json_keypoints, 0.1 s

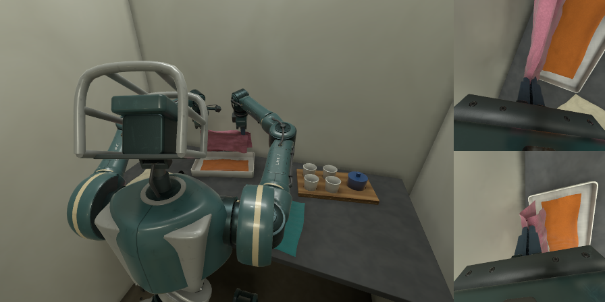R 660 -89 186, 37 1 -93, -93 -7 -37, 2. L 647 104 189, 38 3 -93, -92 -5 -38, 2. Base. Camera -318 -241 635, 85 21 -49, 21 -98 -6
{"right": {"points": [615.0, -90.5, 297.9, 669.7, -88.0, 190.5, 649.4, -89.5, 182.4]}, "left": {"points": [601.6, 101.0, 299.5, 636.9, 103.9, 184.4, 657.2, 104.9, 192.7]}, "base": [0.0, 0.0, 0.000]}

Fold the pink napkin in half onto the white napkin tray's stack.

{"right": {"points": [615.1, -90.6, 297.6, 668.9, -88.2, 189.9, 650.4, -89.6, 182.5]}, "left": {"points": [601.6, 101.2, 299.2, 637.0, 104.1, 184.0, 657.3, 105.2, 192.4]}, "base": [-1.4, 0.9, -0.002]}
